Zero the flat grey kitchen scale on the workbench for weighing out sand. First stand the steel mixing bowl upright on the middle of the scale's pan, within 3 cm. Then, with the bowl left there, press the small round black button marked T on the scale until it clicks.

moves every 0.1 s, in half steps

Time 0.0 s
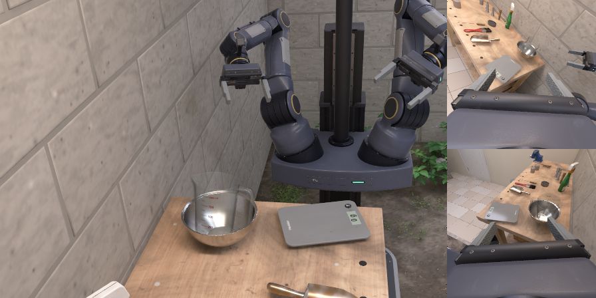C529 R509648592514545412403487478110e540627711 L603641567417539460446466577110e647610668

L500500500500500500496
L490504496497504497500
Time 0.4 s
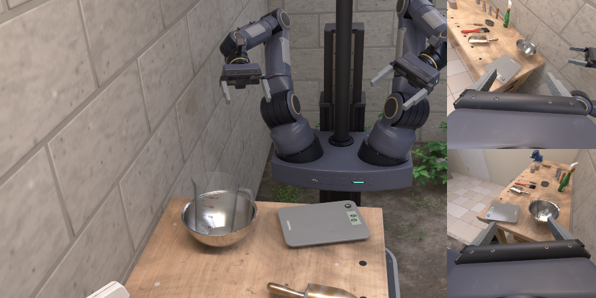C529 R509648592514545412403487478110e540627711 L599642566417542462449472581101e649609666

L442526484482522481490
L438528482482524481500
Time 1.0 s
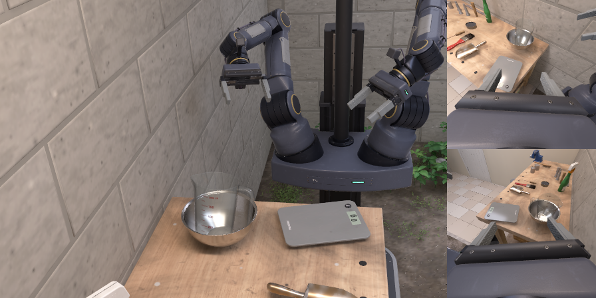C529 R509648592514545412403487478110e540627711 L579652561419553474469500595085e657603648

L438530482482522478494
L438530482480522480500
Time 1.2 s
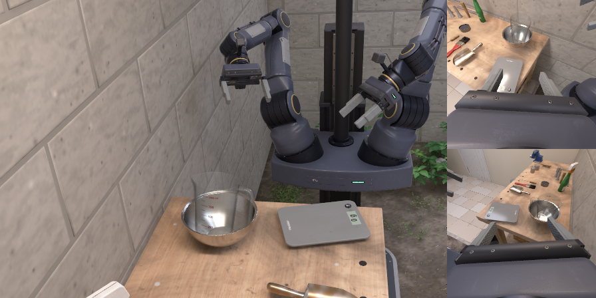C529 R509648592514545412403487478110e540627711 L572655559422558477477508597079e659601639

L440528484480524480495
L440528484482524478500
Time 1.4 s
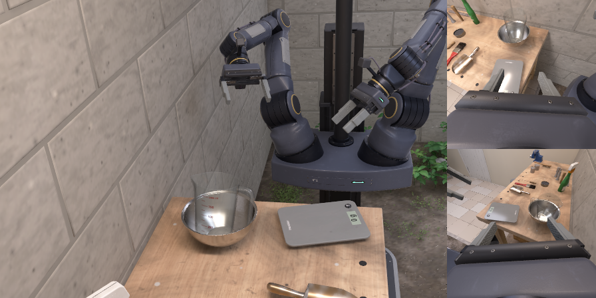C529 R509648592514545412403487478110e540627711 L568657558424561479485515598074e661601628

L438528482480524480494
L439526481479522481500
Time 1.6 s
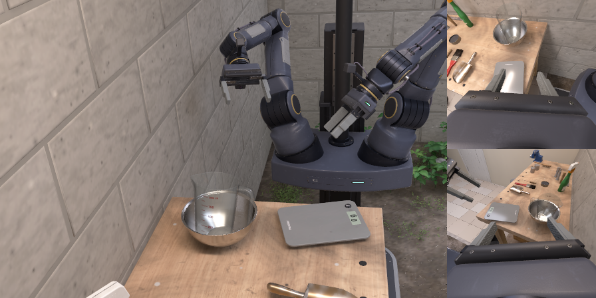C529 R509648592514545412403487478110e540627711 L559661556427566482498524597068e663602614

L439524481480522480495
L438526482480522480500
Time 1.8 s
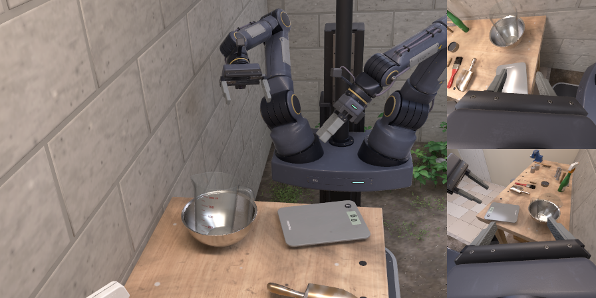C529 R509648592514545412403487478110e540627711 L552664554431570483508531595063e662604600

L438530482480522480494
L440528484480522480500
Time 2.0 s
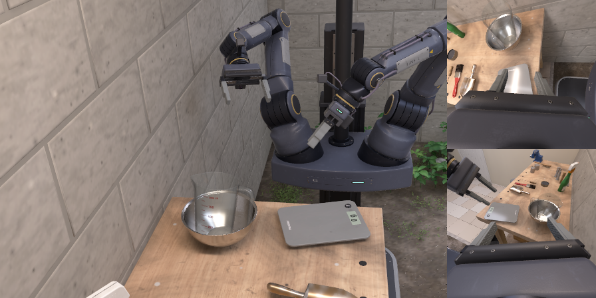C529 R509648592514545412403487478110e540627711 L546667552435574483518536591057e657606591

L442528484480524480495
L441528482480524480500
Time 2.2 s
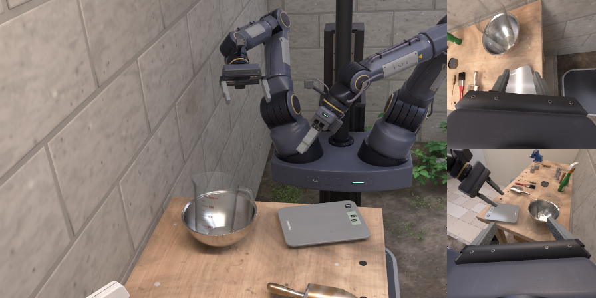C529 R509648592514545412403487479110e541627711 L539670550439578484529541586052e650608584

L441528482480522480494
L441528482479522479500
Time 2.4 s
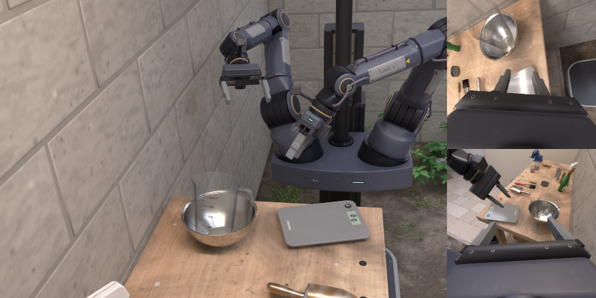C529 R509648592514545412403487479110e541627711 L532674548444581483540544580046e642610578

L442526484480522480495e425526458
L442526484480524480500
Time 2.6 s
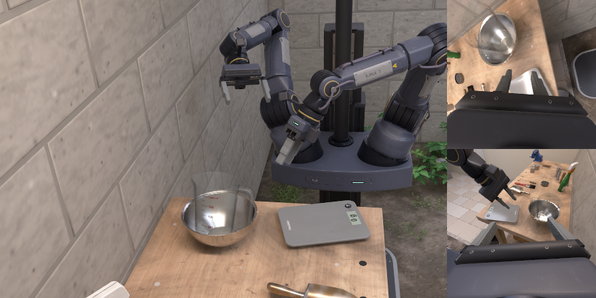C529 R509648592514545412403487479110e541627711 L526676546449584482550546573041e634612574

L439528481480524480494
L439526481480524480500
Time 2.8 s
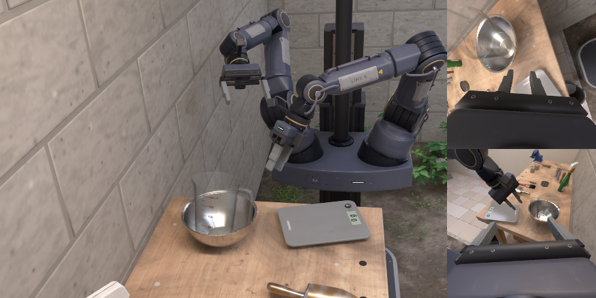C529 R509648592514545412403487478110e541627711 L519680544454586480560547565035e625615570

L441524482480522480497
L448522483482520481500
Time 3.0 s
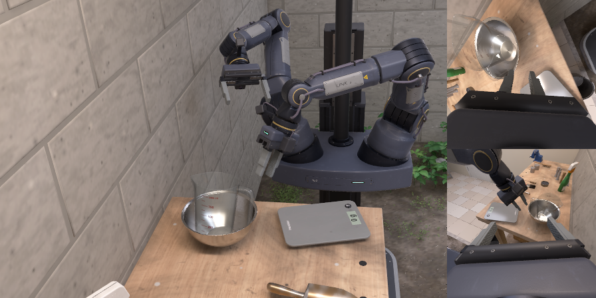C529 R509648591514545412403488478110e541627711 L513682542459588478568546556032e616619569

L458518487486516485500
L473512492491512492500
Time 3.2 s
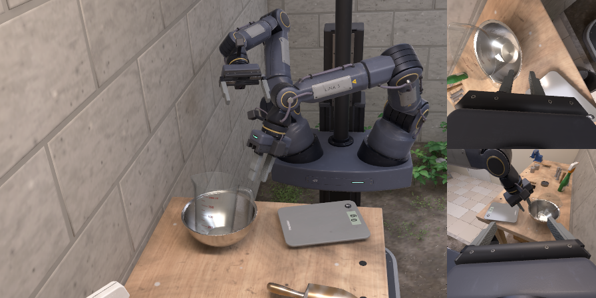C529 R509649592514545412403488478110e540627711 L509684541462589476574545550032e609622568

hold
hold
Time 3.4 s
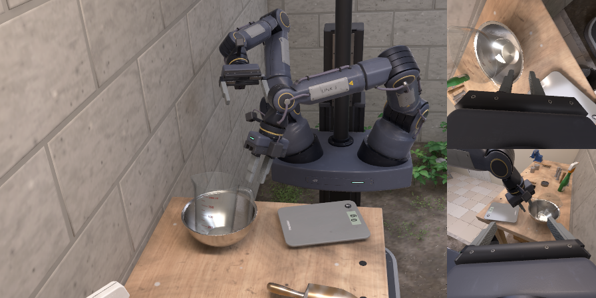C529 R509648591514545412403488478110e540627711 L508685540462589476575545549032e607623568

hold
hold
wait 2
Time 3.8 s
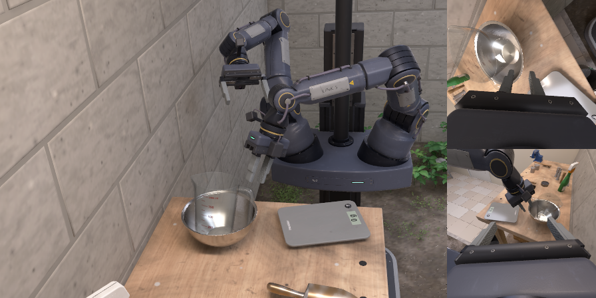C529 R509648592514545412403488478110e540627711 L508685540462589476574545549032e607623568

L501498501499500499500
L501498501499500499496
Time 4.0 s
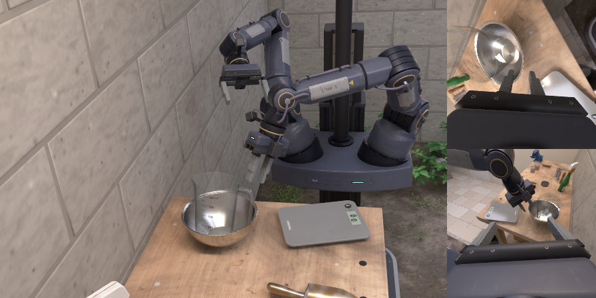C529 R509648592514545412403488478110e540627711 L508685540462589475575545549032e607623568

L494516498500500500500
L481542491500500500494
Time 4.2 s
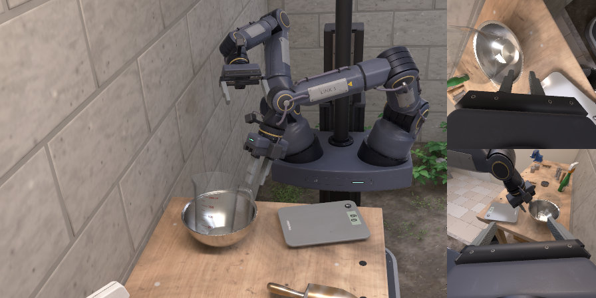C529 R509648592514545412403488478110e540627711 L507687540462589475575545549027e606623568

L472558486
L472558486
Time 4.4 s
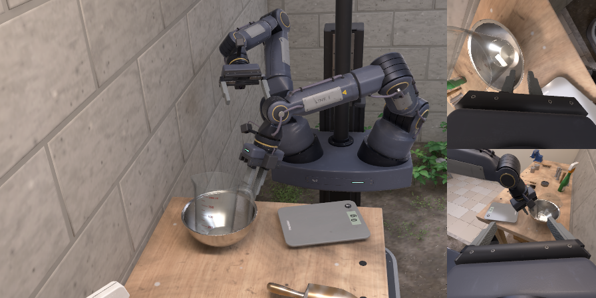C529 R509649591514545412403488478110e540627711 L503694538463589475575545549026e602627567

L481546488e479530484
L490530494
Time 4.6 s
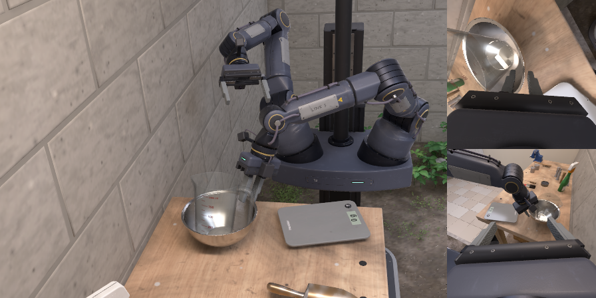C529 R509648591514545412403488478110e540627711 L501699537463589475575545549026e599630565

L496516496
hold
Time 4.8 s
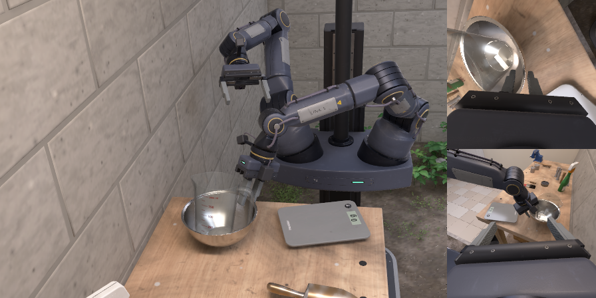C529 R509648592514545412403488478110e540627711 L501700536463589475575545549026e598631565

hold
L501500501501500501474
hold
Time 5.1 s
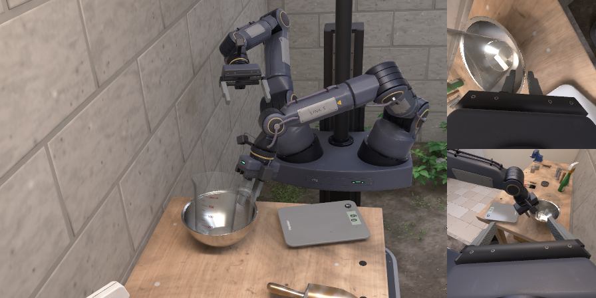C529 R509648592514545412403488478110e540627711 L501700536462589475575545549026e598631565

hold
hold
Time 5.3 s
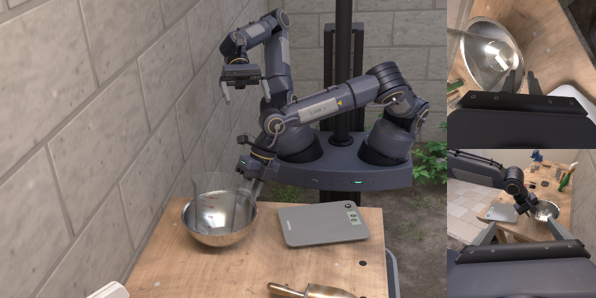C529 R509648592514545412403488478110e540627711 L501700536462589476575545549023e599631565

hold
hold
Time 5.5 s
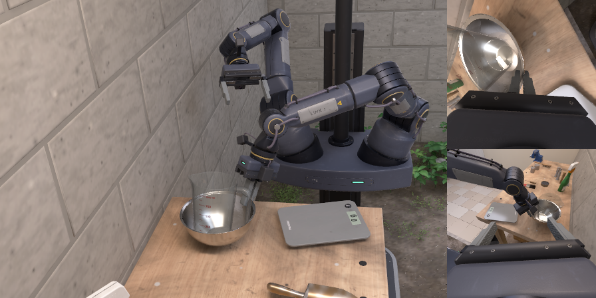C529 R509649592514545412403488478110e540627711 L501700536462589476575545549006e599631564

hold
hold
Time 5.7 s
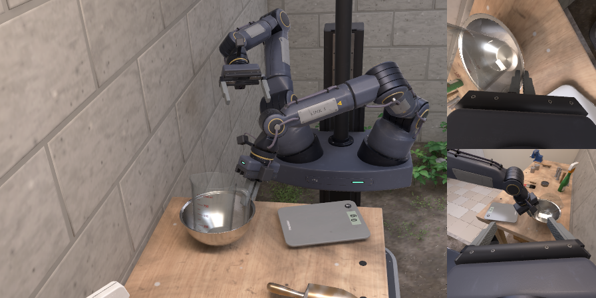C529 R509648592514545412403488478110e540627711 L501700536462589476575545549006e599632564

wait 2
L504498501
hold
L504496501
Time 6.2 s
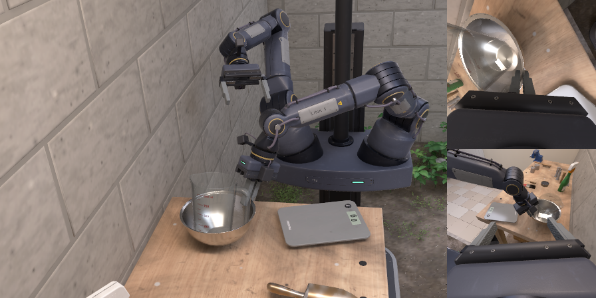C529 R509648591514545412403488478110e540627711 L501700537462589476574545549006e599631564

hold
hold
hold
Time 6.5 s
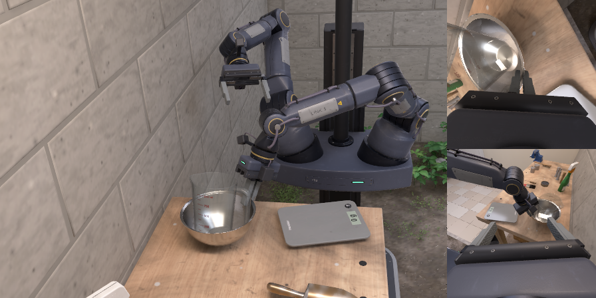C529 R509648591514545412403488478110e540627711 L501700536462589476575545549006e599631564

L504484501
L509470502
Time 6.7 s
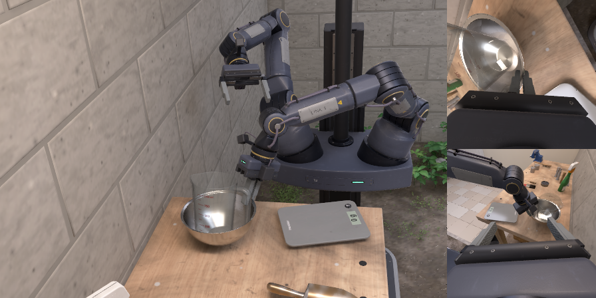C529 R509649591514545412403488478110e540627711 L502698536463590476575544550006e599631564

L521450503
L541442505497500503500
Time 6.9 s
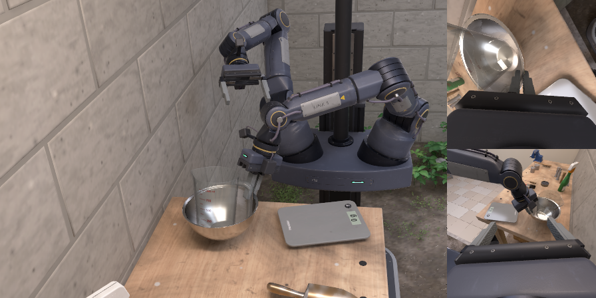C529 R509649591514545412403488478110e540627711 L504693537463590476575544549006e601629565

L564446503
L581462505497498503500
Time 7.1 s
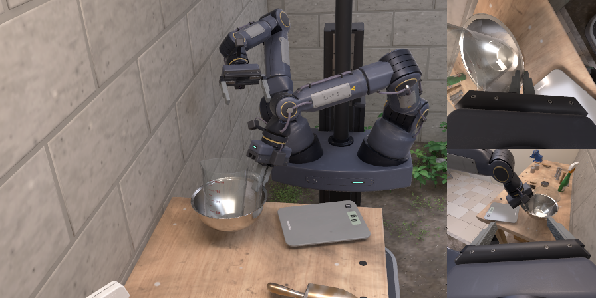C529 R509648591514545412403488478110e540627711 L511689537463589476575545549006e607624566

L595480507499496501500e588460509
L607492509500494500500
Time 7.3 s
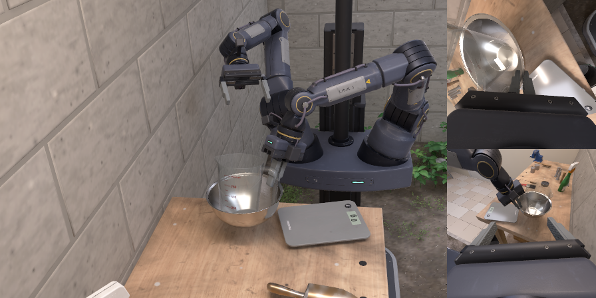C529 R509649591514545412403488478110e540627711 L522687538463589475574545550006e617620567

L611500508
L611500508500496503500
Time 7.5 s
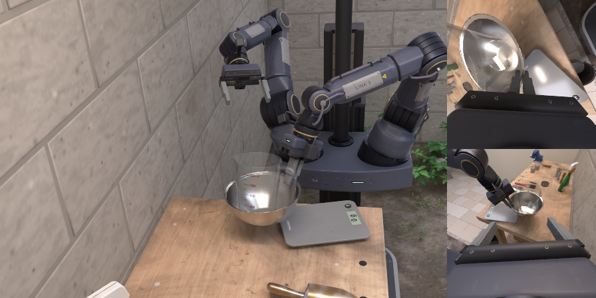C529 R509648591514545412403488478110e540627711 L534688539463590475573544551006e626616569

L611500508500494503500
L608500508
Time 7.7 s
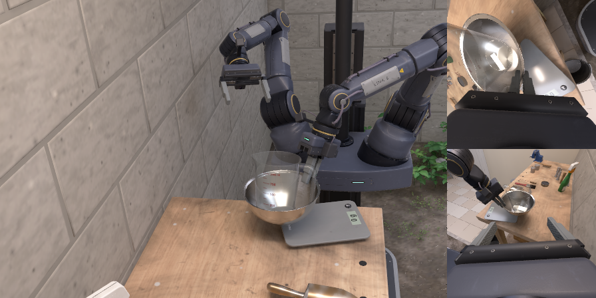C529 R509648591514545412403488478110e540627711 L545688539463589474572545553006e636612573

L600500508500496500500e579480541
L591500506500496500500e569486540
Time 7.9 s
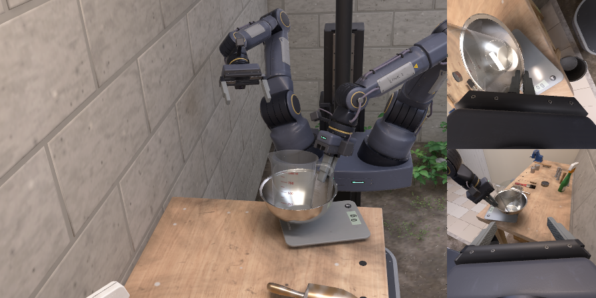C529 R509648592514545412403488478110e540627711 L553688540464590474572544554006e645610578

L570498503499496501500
L547498504
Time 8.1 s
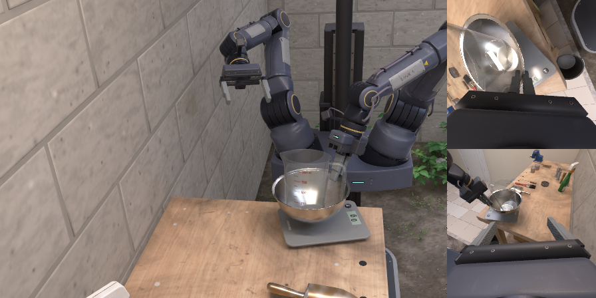C529 R509648591514545412403488478110e540627711 L563688540464590473571544555006e651609582

L524498503
hold
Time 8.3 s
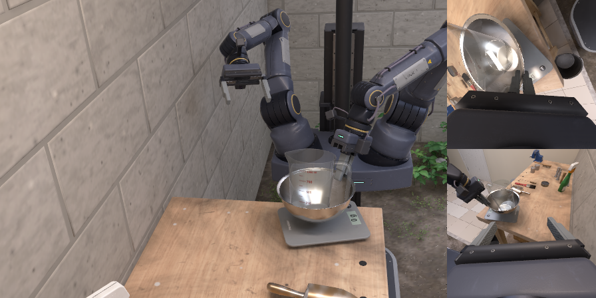C529 R509648592514545412403488478110e540627711 L565689541465590473571544555006e653608584

L500496500
hold
hold
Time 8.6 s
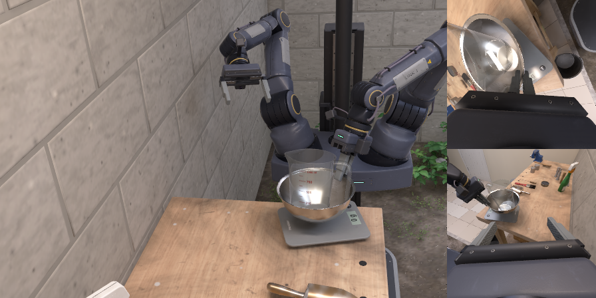C529 R509648591514545412403488478110e540627711 L564689541465590473571544555006e653608584

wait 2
L499496499
hold
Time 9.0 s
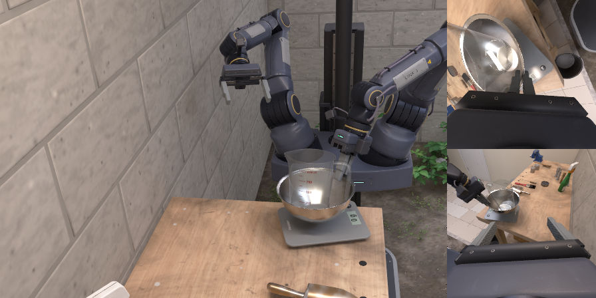C529 R509648592514545412403488478110e540627711 L564688540465590473571544555006e653608584

hold
hold
L500510503500500503500
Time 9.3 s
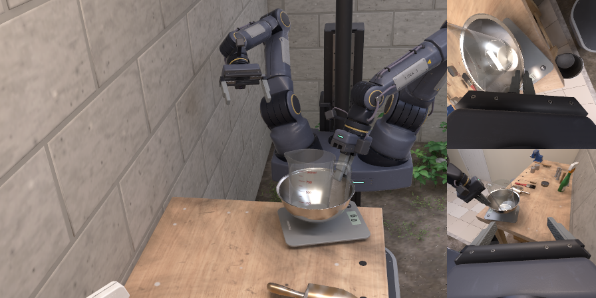C529 R509648591514545412403488478110e540627711 L564688540465590473571544555006e653608584

L499520501502500504500
L499522501502500504500
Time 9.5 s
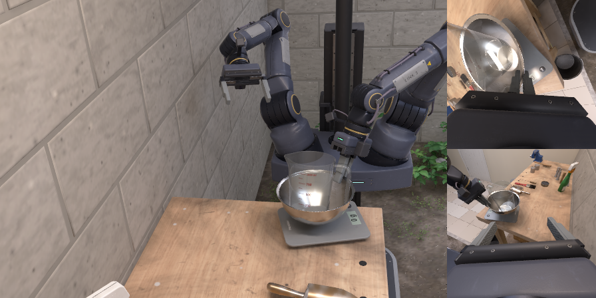C529 R509648592514545412403488478110e540627711 L564690540464590474571544555006e652609583

L499516501502500504500
L501512501
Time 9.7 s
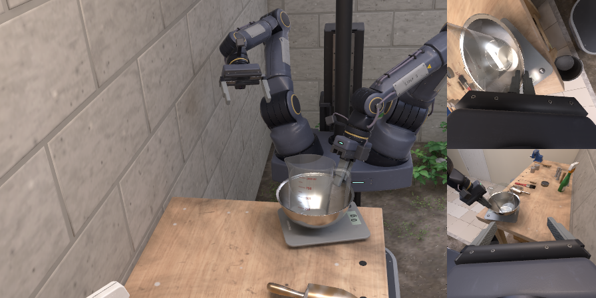C529 R509648591514545412403488478110e540627711 L564693540463590475570544556006e652609581

L501510501500500500516
hold
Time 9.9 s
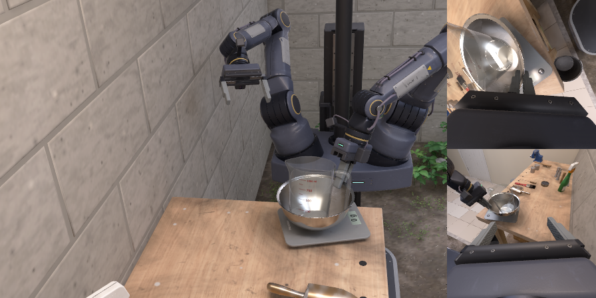C529 R509648591514545412403488478110e540627711 L564695540464590476570543556006e652610581

L500500500
hold
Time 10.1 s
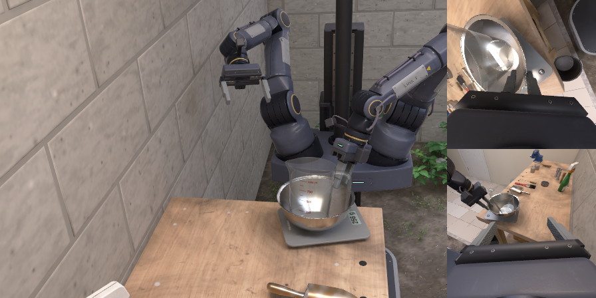C529 R509648592514545412403488478110e540627711 L564695540464590476570544556021e652610581

L501500501
hold
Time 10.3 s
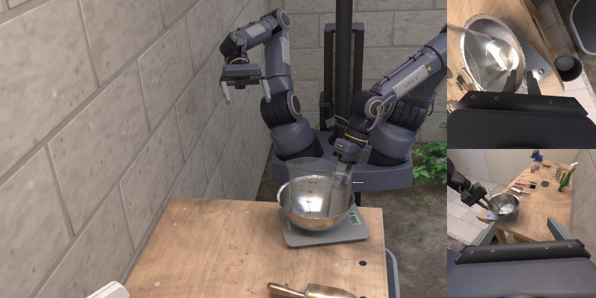C529 R509648592514545412403488478110e540627711 L564695540463590475570544556022e652610581

hold
L507482507
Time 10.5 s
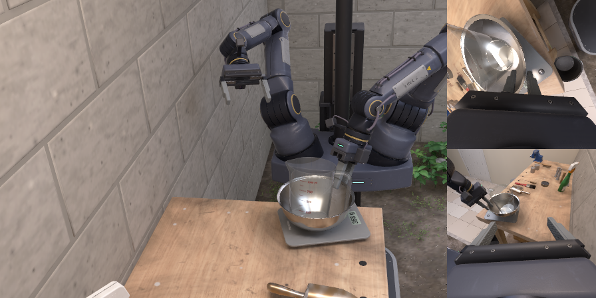C529 R509648592514545412403488478110e540627711 L564695540463590475570544556022e652610581

L519464512500500500491
R501498501 L535460521500496500500
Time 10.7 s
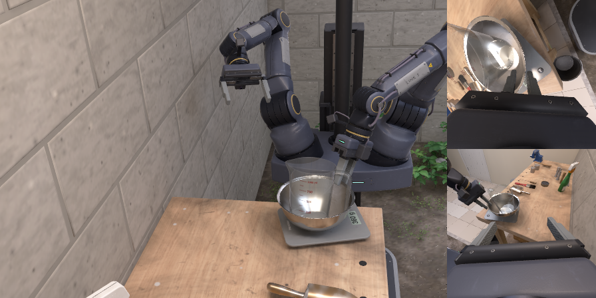C529 R509648591514545412403488478110e540627711 L566691541463590475570544556022e654608584

L547476526499492499485
L538522518496490499500
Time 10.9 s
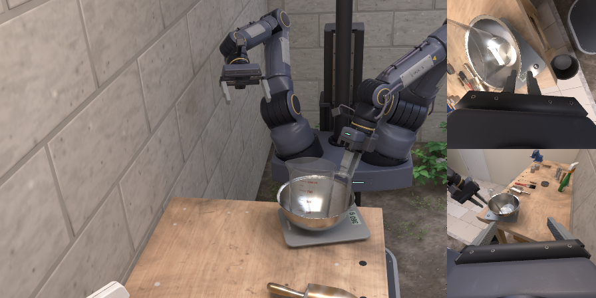C529 R509648591514545412403488478110e540627711 L569688543464590474569544557022e657606590

L522564506496490499478
L505574497499492499500
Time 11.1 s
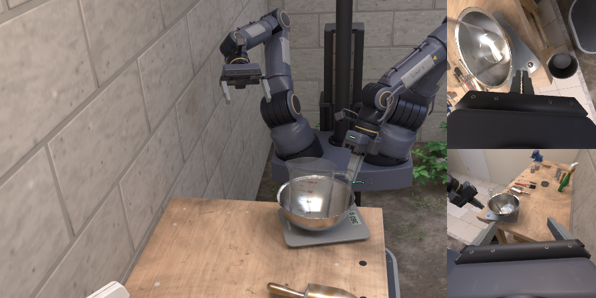C529 R509648592514545412403487478110e540627711 L573694545466589471567545559000e656606590

L497564495499494499500e478512462
L497536497
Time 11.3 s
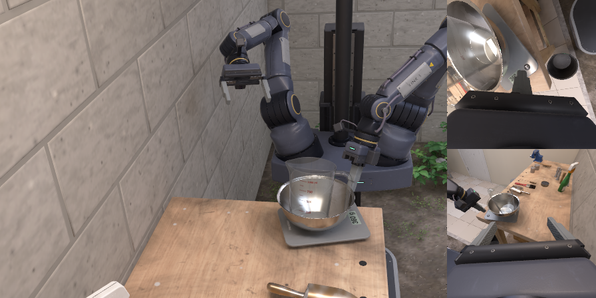C529 R509648591514545412403487478110e540627711 L573702544467589470565545561000e653607586

hold
hold
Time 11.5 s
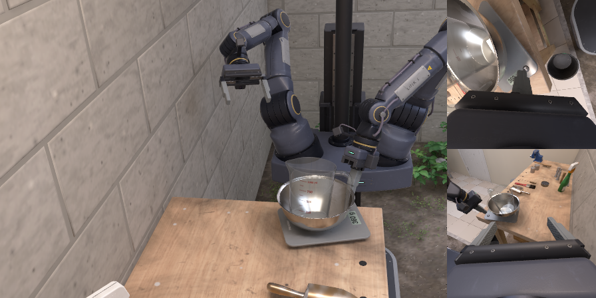C529 R509648591514545412403487478110e540627711 L572703544467589469565545561000e653608585

hold
hold
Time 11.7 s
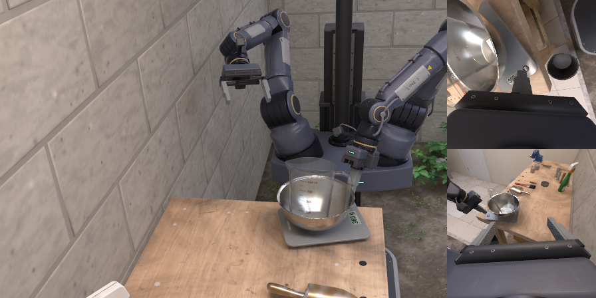C529 R509648591514545412403487478110e540627711 L572703544467589469565545561000e653608585

L493514493
L486530485
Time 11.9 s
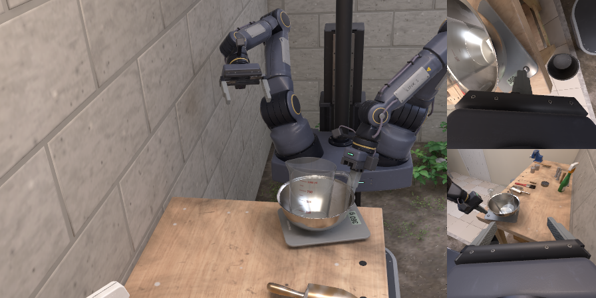C529 R509648592514545412403487478110e540627711 L571705543467589469565545561000e652608584

L488534487
L493528493
